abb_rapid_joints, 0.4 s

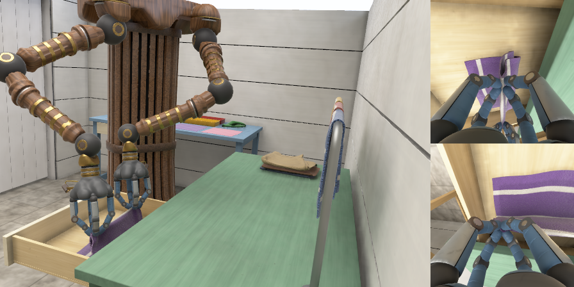R joints 80 70 -129 102 43 -48 -32, 558 -458 791, 28 -1 -96, 18 98 4, 9, tips 0 -14 177, 11 -3 175, -2 14 176, -14 2 177. L joints -16 62 -113 83 47 -72 16, 424 -269 791, 27 -2 -96, 18 98 4, 13, tips 0 18 176, 12 -2 173, 1 -15 174, -15 1 174. Torso joints 492. Base. Camera 1603 -758 1343, -79 58 -22, 58 81 7
T_ROB_R: MoveAbsJ [80.0,69.8,-128.8,102.5,43.1,-48.5,-32.2], vmax, fine, tool0;
T_ROB_R: g_MoveTo 9.0;
T_ROB_R: Set_thumb [0.0,-14.2,177.0];
T_ROB_R: Set_index [11.0,-3.0,175.5];
T_ROB_R: Set_middle [-2.2,14.4,176.3];
T_ROB_R: Set_ring [-14.4,1.7,177.1];
T_ROB_L: MoveAbsJ [-16.1,62.3,-113.2,83.4,46.5,-72.0,16.0], vmax, fine, tool0;
T_ROB_L: g_MoveTo 13.2;
T_ROB_L: Set_thumb [0.0,17.9,175.7];
T_ROB_L: Set_index [12.1,-1.6,173.0];
T_ROB_L: Set_middle [1.1,-14.9,174.2];
T_ROB_L: Set_ring [-14.6,0.9,174.4];
Set_torso [492.0];
Set_base [0.0,0.0,0.0];

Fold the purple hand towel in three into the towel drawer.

T_ROB_R: MoveAbsJ [83.7,68.3,-130.9,101.4,40.3,-43.3,-33.5], vmax, fine, tool0;
T_ROB_R: g_MoveTo 0.1;
T_ROB_R: Set_thumb [0.0,-7.9,173.5];
T_ROB_R: Set_index [2.7,0.4,170.8];
T_ROB_R: Set_middle [0.0,4.6,171.1];
T_ROB_R: Set_ring [-4.3,-0.5,171.2];
T_ROB_L: MoveAbsJ [-20.4,60.7,-113.3,79.7,44.7,-73.4,17.8], vmax, fine, tool0;
T_ROB_L: g_MoveTo 0.0;
T_ROB_L: Set_thumb [0.0,13.3,173.6];
T_ROB_L: Set_index [9.7,0.0,171.7];
T_ROB_L: Set_middle [0.2,-9.3,171.2];
T_ROB_L: Set_ring [-9.1,0.0,171.4];
Set_base [-0.1,-0.1,0.0];
